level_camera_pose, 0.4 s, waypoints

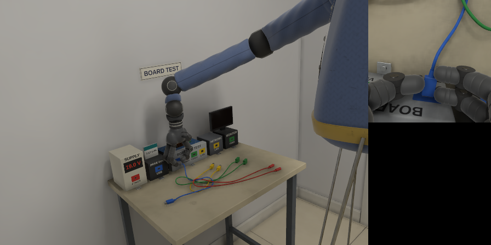R -72 544 1159, -1 100 1, -74 0 -68, 11, tips 0 -18 157, 15 14 159, -15 17 159. Base. Camera 585, -3 29 96, 100 10 0
R482636540499600501426500432011t500500500i500500500m500500500 B500500500

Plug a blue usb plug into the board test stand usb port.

R482636540499600502426500432031t500492501i500511501m500511501 B500501500
